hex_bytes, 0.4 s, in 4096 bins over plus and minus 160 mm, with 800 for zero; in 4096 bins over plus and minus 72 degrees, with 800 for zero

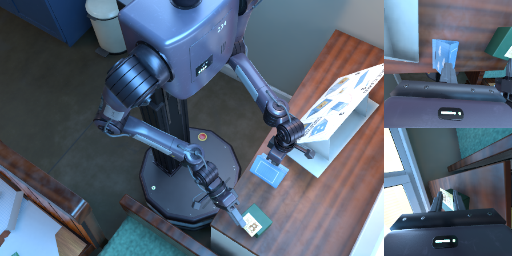R 113 1364 355, 54 56 -63, -37 83 42, 26. L 245 1321 558, -9 99 -6, -59 -10 -80, 0. Base. Camera 1425, -3 88 46, 100 4 0

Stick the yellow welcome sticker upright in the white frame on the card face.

8047FB7F87F87FF802FFF800800800800800800FF3800800800
